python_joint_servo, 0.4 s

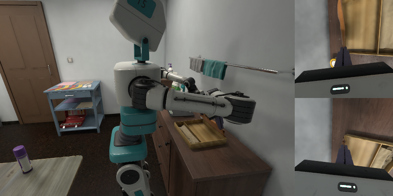R joints 86 27 -99 99 -118 66 -11, 546 -52 110, 41 15 -90, -91 2 -41, 3. L joints 78 45 -89 108 -118 66 -17, 534 147 110, 40 -17 -90, -92 -13 -38, 3. Torso joints 396. Base. Camera -10 -725 588, 14 93 -35, 99 -15 -2
right.servo_j([1.494, 0.477, -1.721, 1.735, -2.064, 1.147, -0.188])
right.gripper.move(0.003)
left.servo_j([1.356, 0.788, -1.553, 1.878, -2.064, 1.156, -0.302])
left.gripper.move(0.003)
torso.move(0.396)
base.move(0.000, 0.000, 0.000)

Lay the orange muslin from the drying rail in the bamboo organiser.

right.servo_j([1.460, 0.496, -1.752, 1.802, -2.121, 1.137, -0.125])
right.gripper.move(0.000)
left.servo_j([1.311, 0.808, -1.583, 1.941, -2.131, 1.141, -0.238])
left.gripper.move(0.000)
